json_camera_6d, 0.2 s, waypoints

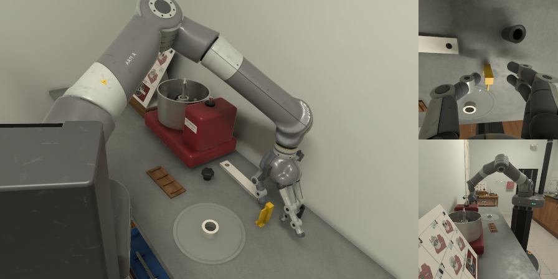R 178 189 852, -12 87 47, 61 44 -66, 57, tips 0 -28 174, 30 48 178, 0 52 179, -30 126 155. Base. Camera 691, 12 -81 -57
{"arm": {"position": [0.178, 0.189, 0.852], "rotation": [0.781, -0.214, 0.587, 0.613, 0.438, -0.657], "gripper": 0.057, "thumb": [0.000, -0.028, 0.174], "index": [0.030, 0.048, 0.178], "middle": [0.000, 0.052, 0.179], "ring": [-0.030, 0.126, 0.155]}, "base": [0.000, 0.000, 0.000]}

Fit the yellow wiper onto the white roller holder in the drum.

{"arm": {"position": [0.178, 0.189, 0.852], "rotation": [0.782, -0.214, 0.586, 0.613, 0.439, -0.657], "gripper": 0.054, "thumb": [0.000, -0.024, 0.175], "index": [0.030, 0.043, 0.178], "middle": [0.000, 0.046, 0.179], "ring": [-0.030, 0.126, 0.156]}, "base": [0.000, 0.000, 0.000]}
